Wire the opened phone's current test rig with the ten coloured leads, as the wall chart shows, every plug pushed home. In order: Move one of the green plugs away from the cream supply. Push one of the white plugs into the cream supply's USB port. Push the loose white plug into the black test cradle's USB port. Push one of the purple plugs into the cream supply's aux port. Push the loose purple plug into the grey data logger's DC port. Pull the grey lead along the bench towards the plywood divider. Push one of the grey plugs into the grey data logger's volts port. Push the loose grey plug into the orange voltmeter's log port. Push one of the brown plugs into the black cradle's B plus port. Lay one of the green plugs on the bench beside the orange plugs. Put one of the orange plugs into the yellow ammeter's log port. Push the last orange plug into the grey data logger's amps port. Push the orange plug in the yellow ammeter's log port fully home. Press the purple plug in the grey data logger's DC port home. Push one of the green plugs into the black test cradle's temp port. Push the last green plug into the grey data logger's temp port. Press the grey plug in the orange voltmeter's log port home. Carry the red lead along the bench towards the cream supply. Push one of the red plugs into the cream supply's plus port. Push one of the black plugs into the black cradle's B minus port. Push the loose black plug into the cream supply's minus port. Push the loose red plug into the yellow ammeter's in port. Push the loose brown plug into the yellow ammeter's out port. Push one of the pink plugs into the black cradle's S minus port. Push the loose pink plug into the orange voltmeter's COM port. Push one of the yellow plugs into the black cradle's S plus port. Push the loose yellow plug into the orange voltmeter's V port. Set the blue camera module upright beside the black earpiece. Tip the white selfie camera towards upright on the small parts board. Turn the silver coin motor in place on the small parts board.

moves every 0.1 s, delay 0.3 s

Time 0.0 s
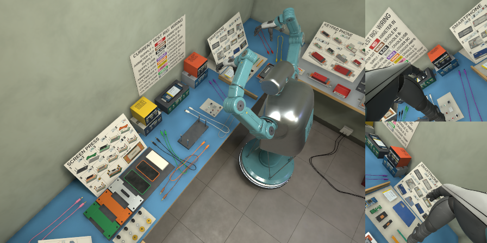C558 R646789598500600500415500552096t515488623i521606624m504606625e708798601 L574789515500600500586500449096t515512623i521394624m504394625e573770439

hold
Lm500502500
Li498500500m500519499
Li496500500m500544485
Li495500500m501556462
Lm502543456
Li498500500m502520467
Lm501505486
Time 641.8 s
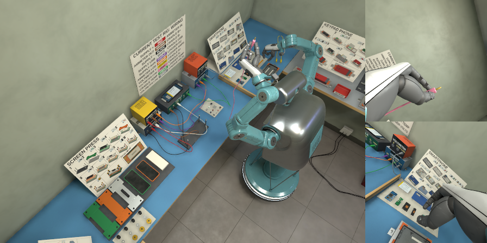C558 R653814571498600497429500570011t515529624i515565625m506544574e732803572 L577680452525458587596500473001t516466625i516445626m506454563e571771403

hold
hold
hold
L500500501500501500500
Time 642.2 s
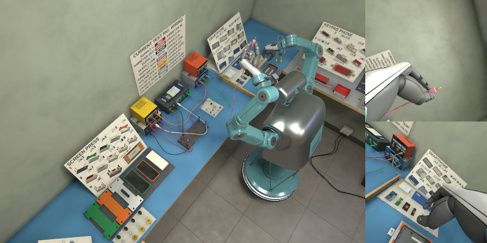C558 R653814571498600497429500570011t515529624i515565625m506544574e732803572 L577680452525458587596500473001t516466625i516445626m506454563e571771403

L501500502
L502501503500503500500
L503501505500505500500
L504502507499507501500
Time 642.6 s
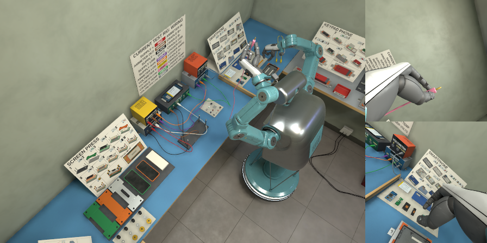C558 R653814571498600497429500570011t515529624i515565625m506544574e732803572 L577680452525458587596500472001t516466625i516445626m506454563e571771404

L505502509499508501500
L506502511499510501500
L507502513499512500500
L508503516499514501500
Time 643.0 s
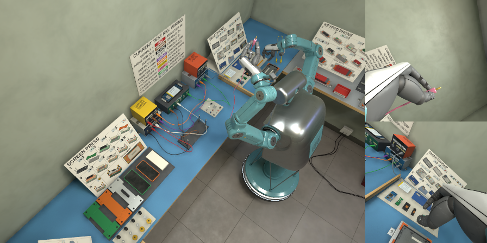C558 R653814571498600497429500570011t515529624i515565625m506544574e732803572 L580681455535459584592501462001t516466625i516445626m506454563e570772406

L510503518500516501500
L512504521499517501500
L514505525499518501500
L516505528499519501500
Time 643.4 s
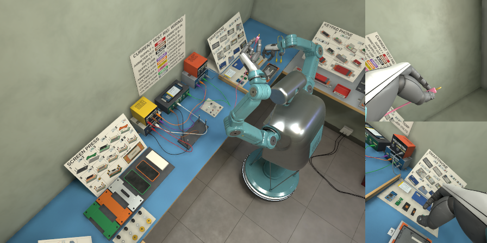C558 R653814571498600497429500570011t515529624i515565625m506544574e732803572 L584682461550460577584501445001t516466625i516445626m506454563e567773411

L517505531499519501500
L519505534499518501500
L520506537499517501500
L519506539499515501500
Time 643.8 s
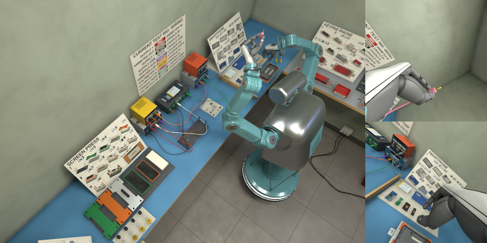C558 R653814571498600497429500570011t515529624i515565625m506544574e732803572 L591684472570462561566501425001t516466625i516445626m506454563e566775421

L517506540500512500500
L515506540500510499500
L512506541500508499500
L509506542501505498500
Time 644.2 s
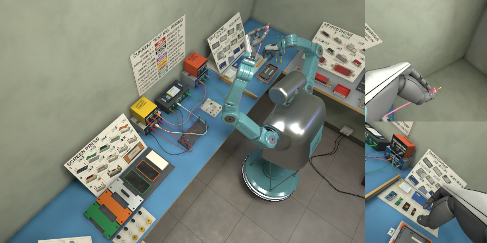C558 R653814571498600497429500570011t515529624i515565625m506544574e732803572 L600686487582464545548501412001t516466625i516445626m506454563e568777434

L506506542502503497500
L502505542502500497500
L498505541502498496500
L496505539502496496500
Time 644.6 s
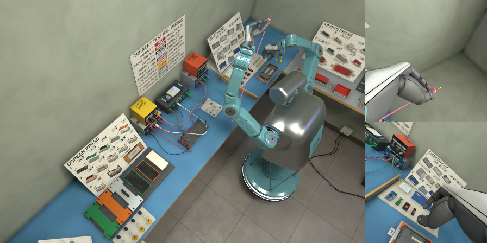C558 R653814571498600497429500570011t515529624i515565625m506544574e732803572 L604689507584461536540501408001t516466625i516445626m506454563e571779445

L493505537502495495500
L491504534502495495500
L489503531502495495500
L488503527503495495500
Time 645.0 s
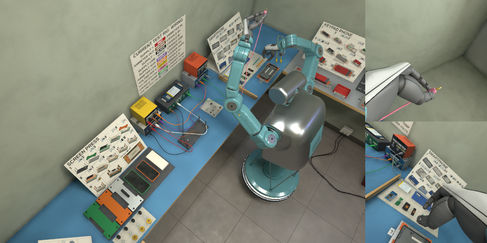C558 R653814571498600497429500570011t515529624i515565625m506544574e732803572 L602691523580455540545501411001t516466625i516445626m506454563e575781453

L486503524503495495500
L486503520502495496500
L487502517501495496500
L488501514501496497500
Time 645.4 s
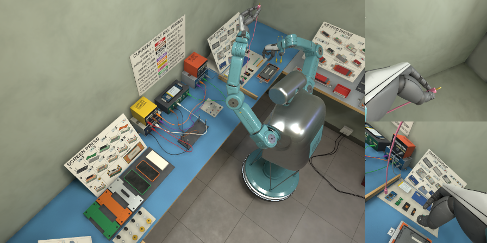C558 R653814571498600497429500570011t515529624i515565625m506544574e732803572 L597692534574449543550501414001t516466625i516445626m506454563e578782458

L489501512502497497500
L492501509502498498500e502499500
L494501507501498498500
L495500503
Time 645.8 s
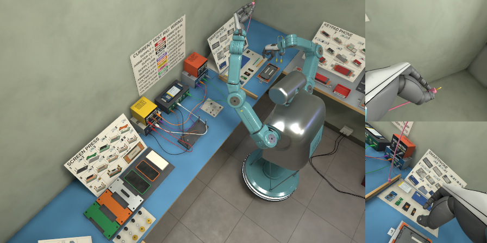C558 R653814571498600497429500570011t515529624i515565625m506544574e732803572 L592692540570444546555500416001t516466625i516445626m506454563e581782461

L499500502500499499500
hold
hold
hold
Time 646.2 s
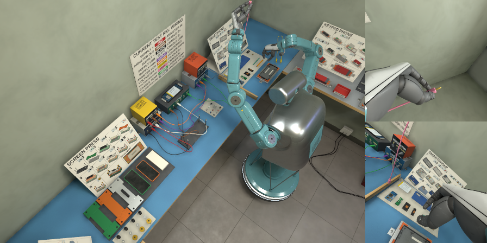C558 R653814571498600497429500570011t515529624i515565625m506544574e732803572 L590693542567442546557500418001t516466625i516445626m506454563e581782460

hold
L500500500
hold
hold
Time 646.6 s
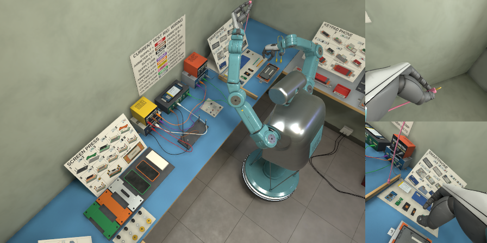C558 R653814571498600497429500570011t515529624i515565625m506544574e732803572 L590693542567442547557500418001t516466625i516445626m506454563e581782460

hold
hold
hold
L501497500501500498500
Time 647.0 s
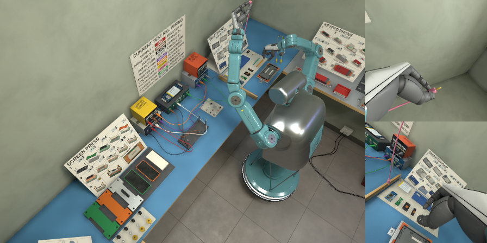C558 R653814571498600497429500570011t515529624i515565625m506544574e732803572 L590693542567442547557500418001t516466625i516445626m506454563e581782460

L502494500503499495500
L503493500504499494500
L502493500504499494500e501498500
L502493501504500494500e502496498
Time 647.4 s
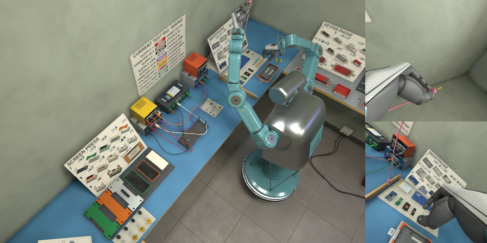C558 R653814571498600497429500570011t515529624i515565625m506544574e732803572 L590691542565439546557500418001t516466625i516445626m506454563e581781460

L502493500505500494500e501495497
L502494500505499494500e500495496
L502494500504499495500e502495497
L502496500e502496498
